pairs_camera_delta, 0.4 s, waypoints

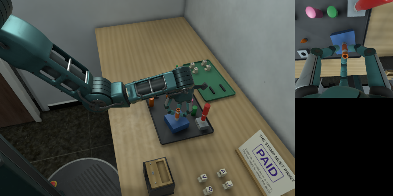R 127 53 842, 0 69 72, -30 69 -66, 29, tips 0 -22 152, 20 11 153, -20 11 153. Base. Camera 757, -1 -67 -75

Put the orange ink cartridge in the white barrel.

position x=+2 y=-56 z=-38 rotation rx=+0.0 ry=+0.4 rz=+0.3 grip=-1 thumb thumb_x=+0 thumb_y=-1 thumb_z=+0 index index_x=+0 index_y=+0 index_z=+0 middle middle_x=+0 middle_y=+0 middle_z=+0 | base forward=+0 left=+0 turn_left=+0.0
